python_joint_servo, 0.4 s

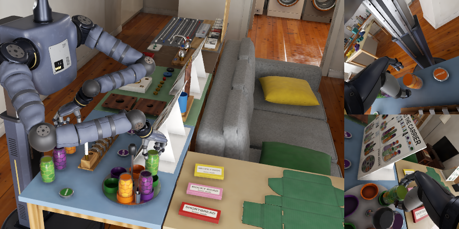R joints 55 31 -63 87 71 -60 -19, 566 -63 148, -1 0 -100, 44 90 -1, 44, tips 15 17 124, 23 75 125, 6 76 125, -10 42 56, -22 42 51. L joints 65 17 -104 127 86 -63 -52, 147 -11 133, 0 0 -100, 93 36 0, 68, tips 15 -5 125, 24 -88 125, 6 -88 126, -10 -41 66, -21 -39 59. Torso joints 770. Base. Camera 1057 -1274 1034, -29 83 -48, 93 36 7
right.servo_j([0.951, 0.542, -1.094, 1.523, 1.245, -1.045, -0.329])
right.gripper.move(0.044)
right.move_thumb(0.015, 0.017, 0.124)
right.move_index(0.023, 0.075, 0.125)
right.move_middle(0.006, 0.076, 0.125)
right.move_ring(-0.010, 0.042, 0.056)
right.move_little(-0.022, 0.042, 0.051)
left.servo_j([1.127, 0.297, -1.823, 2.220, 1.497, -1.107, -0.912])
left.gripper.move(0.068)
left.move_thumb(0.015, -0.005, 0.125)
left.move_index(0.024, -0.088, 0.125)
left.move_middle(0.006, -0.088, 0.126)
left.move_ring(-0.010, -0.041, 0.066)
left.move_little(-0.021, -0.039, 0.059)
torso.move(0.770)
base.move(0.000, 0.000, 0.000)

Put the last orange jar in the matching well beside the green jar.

right.servo_j([0.929, 0.541, -1.101, 1.515, 1.224, -1.017, -0.337])
right.gripper.move(0.029)
right.move_thumb(0.016, 0.032, 0.122)
right.move_index(0.023, 0.068, 0.124)
right.move_middle(0.006, 0.068, 0.123)
right.move_ring(-0.011, 0.042, 0.057)
right.move_little(-0.021, 0.041, 0.052)
left.servo_j([1.127, 0.298, -1.823, 2.219, 1.497, -1.106, -0.912])
left.move_middle(0.006, -0.089, 0.126)
